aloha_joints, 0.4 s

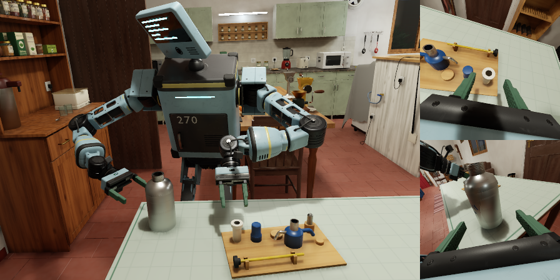R joints 59 64 -65 109 143 -22 90, 469 -171 106, 37 88 -30, 92 -38 2, 110. L joints 90 43 -91 123 17 -88 -85, 527 194 118, 75 15 -64, 20 -98 0, 62. Torso joints 440. Base. Camera 1352 265 610, -94 -16 -31, -16 99 -4
[1.564, 0.759, -1.593, 2.142, 0.290, -1.535, -1.477, 0.56, 1.026, 1.114, -1.133, 1.903, 2.497, -0.388, 1.570, 1.00, 0.440, 0.000, 0.000, 0.000]

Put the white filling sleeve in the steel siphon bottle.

[1.536, 0.742, -1.602, 2.015, 0.262, -1.433, -1.487, 0.56, 1.119, 1.033, -1.248, 1.898, 2.398, -0.304, 1.684, 1.00, 0.440, 0.000, 0.000, 0.000]
